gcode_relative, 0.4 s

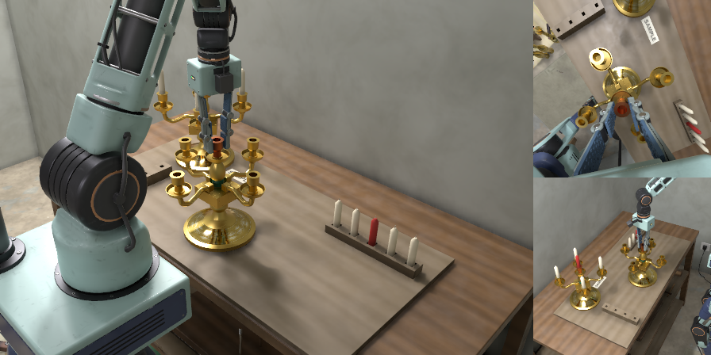R 433 219 1052, 0 1 -100, 98 -22 0, 28. Base. Camera -275 -616 1613, 62 60 -51, 70 -71 1

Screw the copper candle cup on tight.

G91 G1 X0.3 Y0.1 Z-0.3 A-0.4 B-0.2 C-43.6 S19.2
